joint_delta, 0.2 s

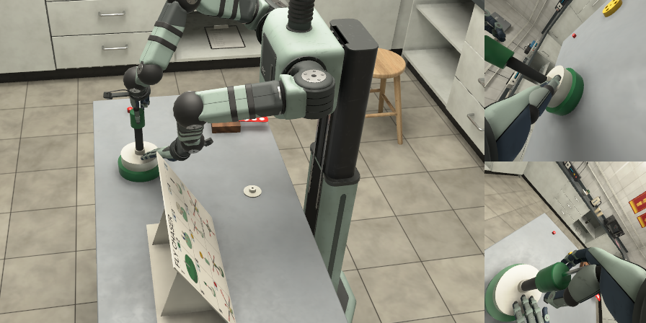R joints 118 -12 27 87 66 -37 86, 476 -172 211, -1 1 -100, -17 -99 0, 55, tips 13 5 105, 20 73 105, 5 73 105, -8 33 55. L joints 87 -2 41 97 10 37 -54, 402 -89 47, 5 -5 -100, -67 74 -7, 25, tips 47 -87 62, 23 -120 82, 4 -129 85, -15 -122 82. Torso joints 810. Base. Camera 547 1464 1292, -19 -77 -61, -98 21 4

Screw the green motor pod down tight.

R545510503613440637428500t500499500i500500500m500500500r500500500 L494493508478545462521485i500500500m499525519r500501500 B500500500
